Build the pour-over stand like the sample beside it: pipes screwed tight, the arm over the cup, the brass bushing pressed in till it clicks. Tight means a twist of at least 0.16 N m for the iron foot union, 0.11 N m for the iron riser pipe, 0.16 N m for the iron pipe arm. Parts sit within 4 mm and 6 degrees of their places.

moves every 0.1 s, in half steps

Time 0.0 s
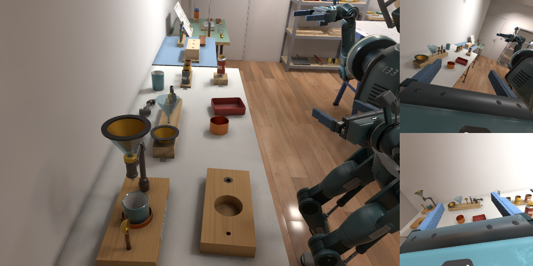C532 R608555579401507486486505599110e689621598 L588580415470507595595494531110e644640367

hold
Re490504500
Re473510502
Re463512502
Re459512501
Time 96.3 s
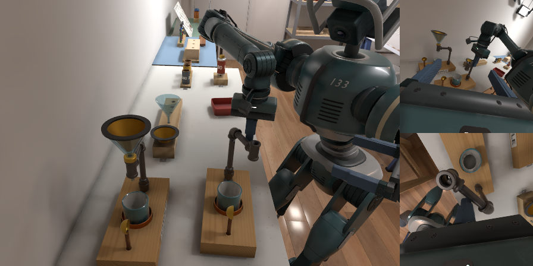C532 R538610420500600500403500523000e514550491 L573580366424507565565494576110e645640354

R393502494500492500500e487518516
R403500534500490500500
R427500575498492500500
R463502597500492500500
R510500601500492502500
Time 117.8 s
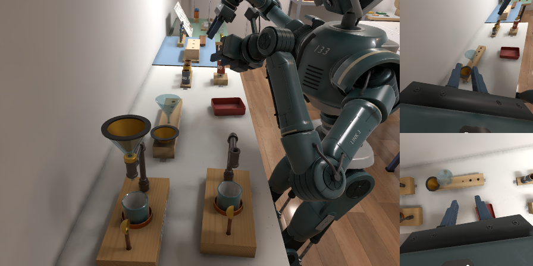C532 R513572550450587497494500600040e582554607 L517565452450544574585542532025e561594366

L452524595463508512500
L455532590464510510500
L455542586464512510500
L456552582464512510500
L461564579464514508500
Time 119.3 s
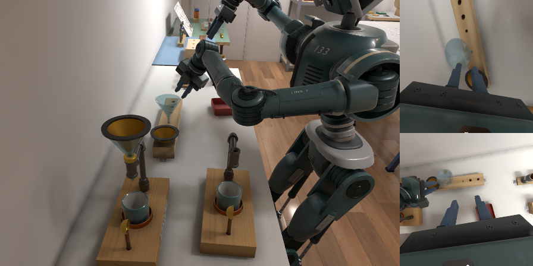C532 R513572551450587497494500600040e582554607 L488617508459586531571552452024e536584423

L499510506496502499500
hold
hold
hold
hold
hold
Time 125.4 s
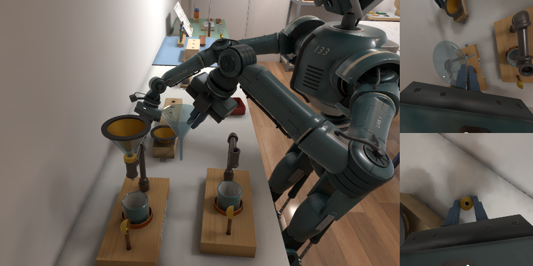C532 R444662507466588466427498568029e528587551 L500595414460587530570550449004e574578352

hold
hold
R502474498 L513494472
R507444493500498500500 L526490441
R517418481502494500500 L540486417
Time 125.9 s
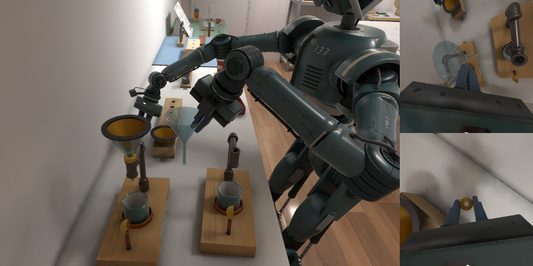C532 R445655506466588466426498567029e528583554 L504594406460587530570550449004e579578349

R530410466502490498500 L544484406
R536408457502486498500 L545484402
R538412454500486498500 L544484404
R540412452500484498500 L545484402
R542412452500484498500e502446502 L545484402
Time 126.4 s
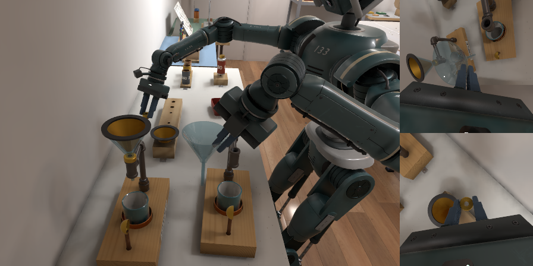C532 R454633495471589464419498558029e528568559 L515590382460586530570550450004e602572342

R545418449500484498500e504446499 L542484404
R548422443502484498500 L542484408
R551428440502484498500 L535486423
R554434434500484498500 L526490443
R558442431498482500500 L513496472
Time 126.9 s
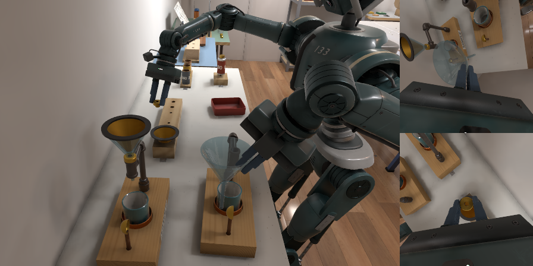C532 R467612480478589461411498546029e529555557 L524586360460586530570550450004e616567342

R561450427500482500500
R563460425500482498500 L500500500
R568468420500484498500 L500500500
R568478418498484500500
R568486418498484500500
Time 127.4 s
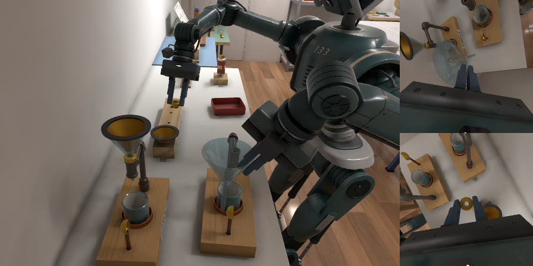C532 R486602456485589457405499530029e528549548 L525586359460587530570550450004e617567342

R568490418498484500500e497482447
R569494416498484500500
R571496417498484500500
R571496417498484500500
R568494418498486500500
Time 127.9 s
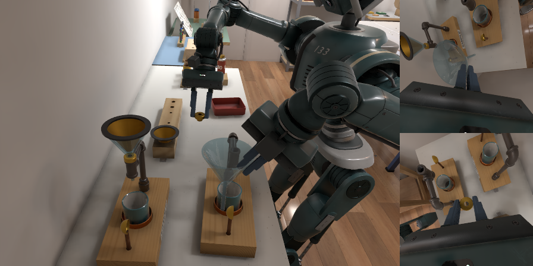C532 R505600433492589455401499515029e528546532 L525586359460587530570550450004e617567342

R568494418498486500500
R568494418498484500500
R565494424498486500500
R555498436498488500500
R538496454498492502500
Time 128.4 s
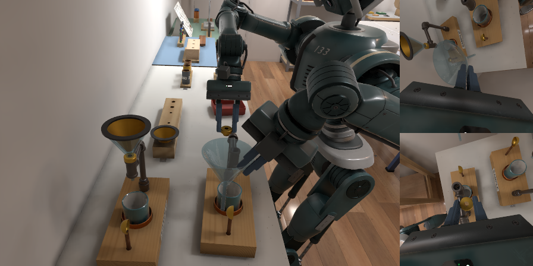C532 R521599413498588453400499503029e530545515 L525586359460587530570550450004e617567342

R518498477498496500500
R505500493
R500500500
hold
hold
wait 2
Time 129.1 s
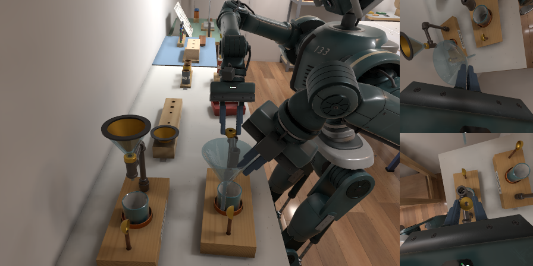C532 R523599411499588452400500502029e531546512 L525586359460587530570550450004e617567342

R505500485500500490500
R509500469499500480500
R511504461498500473500
R510504463498500473500
R507508473499500482500
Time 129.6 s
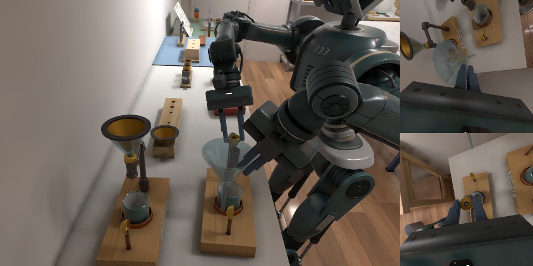C532 R525600404516586452402519502029e531553504 L525586359460587530570550450004e617567342

R505512485500500490500
R501508492499500496500
R500502498
hold
hold
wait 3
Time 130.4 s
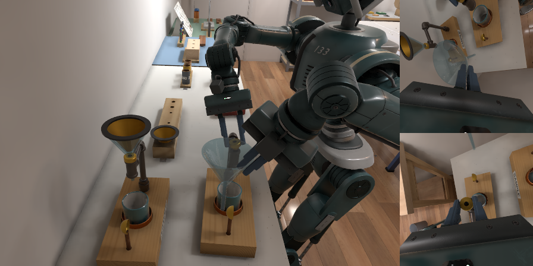C532 R525601402518585451402522502029e532556502 L525586359460587530570550450004e617567342

R500504500502500498500
R500508500
R502510500
R500508500
R496506501
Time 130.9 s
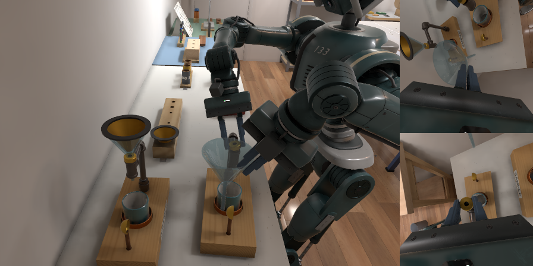C532 R525603402519586452403522502029e532557501 L525586359460587530570550450004e617567342

R494506501502500502500
R498506500502500514500
R502504500500500526500
R504506501499500532500
R504506501501498531500
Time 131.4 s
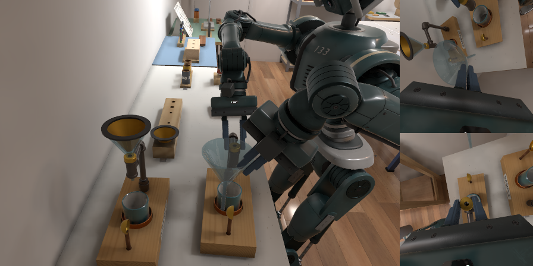C532 R525604402502588452400504502029e532552503 L525586359460587530570550450004e617567342

R502504500501498518500
R502500500
hold
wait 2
R500500500500500500511
R500498502
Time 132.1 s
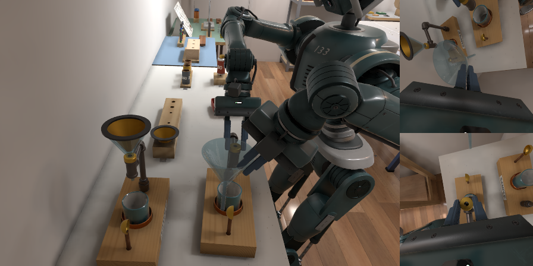C532 R525605402498588453400498501029e533549502 L525586359460587530570550450004e617567342

hold
hold
hold
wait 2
R501482496
R499468492500502500473
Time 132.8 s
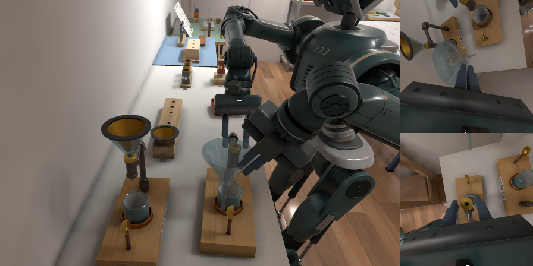C532 R525603402498588453400498501040e533549503 L525586359460587530570550450004e617567342

R501474492
R500492498500500500500
hold
hold
R500500500
hold
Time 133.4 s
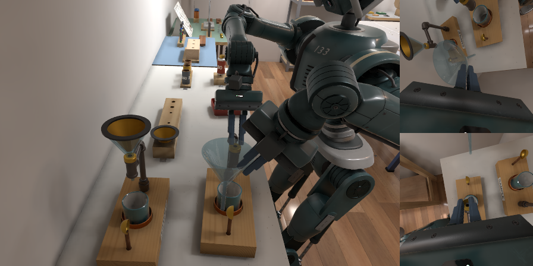C532 R525600401498588453400498502013e534547502 L525586359460587530570550450004e617567342

R500508498
R500516498
R500520498
R500520498
R500528498
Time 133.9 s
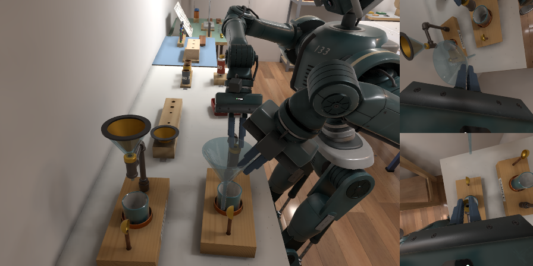C532 R525602401497587452400498502013e534548501 L525586359460587530570550449004e617566342

R498532498e501506492
R500532498
R500532498
hold
hold
hold
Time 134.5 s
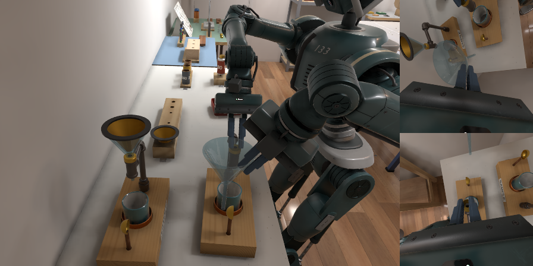C532 R525602401498587451400498502013e534548501 L525586359460587530570550449004e617566342

R500506502
R499482508
R490470521504504501500
R483468542502510500540 L501494504
R470490568502518500540 L505476517
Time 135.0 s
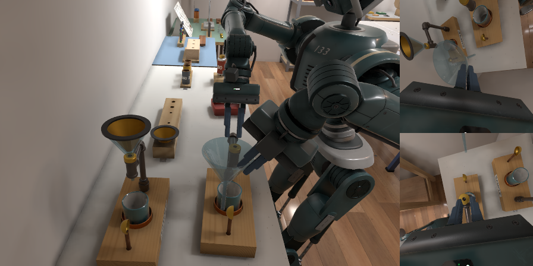C532 R523597407495588453400498507022e534544505 L525585359460587530570550450004e617566342

R457512590502524500540 L507458532
R451526599502528498540 L511440546
R451532601502530498540 L515430557502498502500
R451534601502528500540 L516430563
R449534599502528500540 L517436568
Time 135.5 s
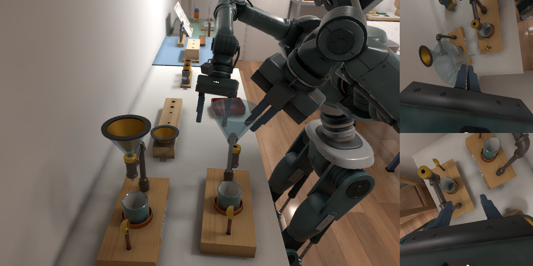C532 R510604434484589457405498532067e530540528 L529568373458586530570551450004e610568342

R449534599502528500540e504490572 L516452572500498500500
R451536597502528500538 L518472574e464496506
R453540598500530502500 L519494580
R454544596498530502500 L519512582502500500500
R452550593498528502500 L515520569
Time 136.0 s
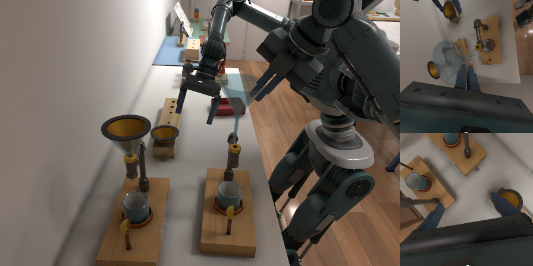C532 R497615461472588462418498557110e531539547 L534565394458586529571551451004e600568342

R452554591498528502500 L512518549
R455556590498528502500 L506510523
R457558588498530502500
R458562584495528503500e505546554 L500500500
R458562580495528503500e506554552
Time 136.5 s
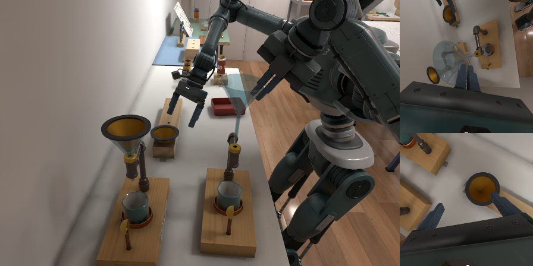C532 R485631485461586468436499577110e533548562 L535567399458586529571551451004e599568343

R466554567495524503500e505552541
R476540547497516504500e506548536
R486522524498508502500e504534523
Re502516511
hold
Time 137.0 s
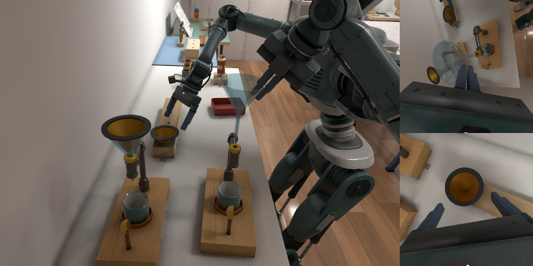C532 R480638494456585471444500583110e534558570 L535567399458586529571551451004e599568343

hold
L502510500
L504520501
L502522498
L500520498
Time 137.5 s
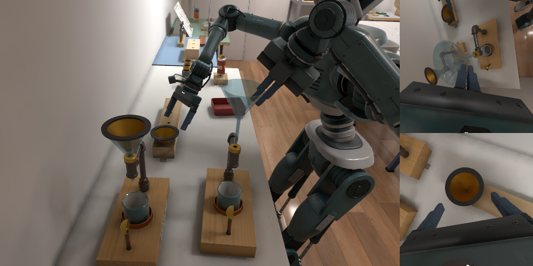C532 R480638494456585471444500583110e534558570 L535571398458586529571551451004e603568342

L500520500
L500516502
L500508500
hold
L500500500
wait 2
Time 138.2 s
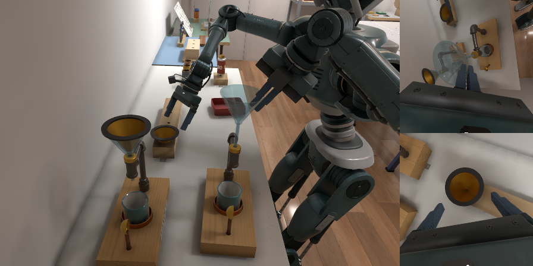C532 R480638494456585471444500583110e534558570 L535574399458586529571551451004e606568342

hold
L500528500
L498558500
L500568500
L500560500
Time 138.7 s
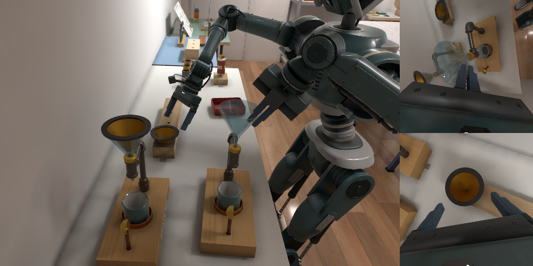C532 R480638494456585471444500583110e534558570 L535584399458586529571551452004e613567342

R500500502 L500544500
L500530500
L500514500
hold
hold
L500498498500498500520
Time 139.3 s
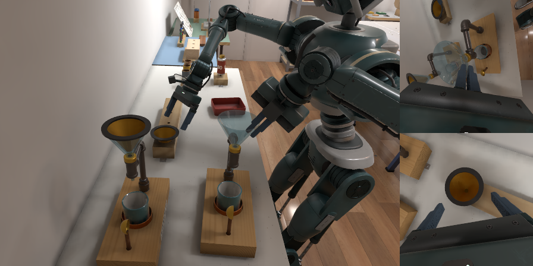C532 R480638494456585471444500583110e534558570 L535591399458586530571551452004e617566342

hold
hold
hold
hold
hold
hold
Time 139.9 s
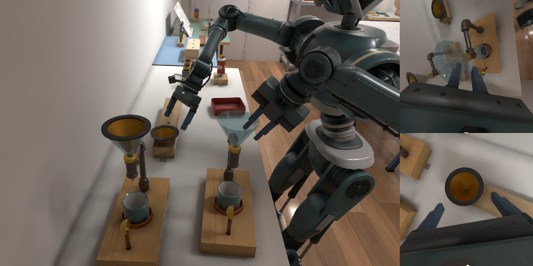C532 R480638494456585471444500583110e534558570 L535591399458586529571551452024e617566342

R491526490 L511478494
R481548481502500502500 L523456484
R476548476 L531450471
R472532475 L536454457
R467514476 L538462440e563486513
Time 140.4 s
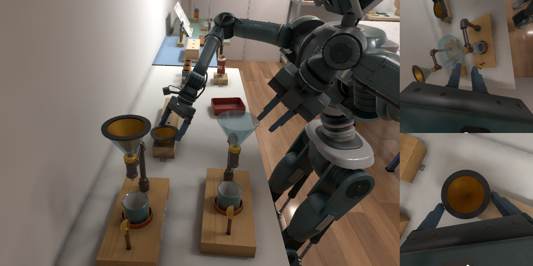C532 R474648489456585472444498583110e530564563 L542580391458586529571551452024e625563343

R467504478500500500496 L543468424e574488518
R480500487 L544476416e575488523
R493500495500500502496 L542480418e561490522
L534484433e542494517
R500500500500500500496 L522490453e525498510
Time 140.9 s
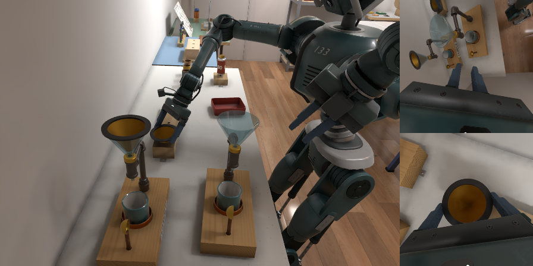C532 R471648486455585472444498583106e528566559 L552574372458586530571552452024e642561348

L511496473498500500500e510502504
L503500492e502502500
hold
hold
R500476502 L500500500
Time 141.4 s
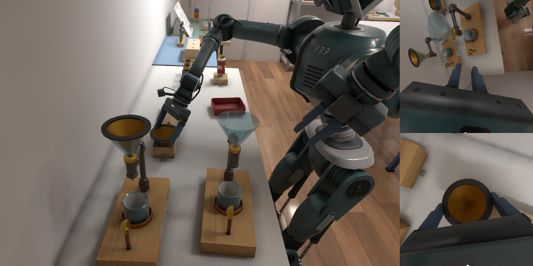C532 R471648486455585472444498583106e528565559 L553574369458586529571551452024e644561349

R500452500e507466509
R500438498e507458507
R505434495500498500500e507460505
R515420482500492498500
R528408468502488498500
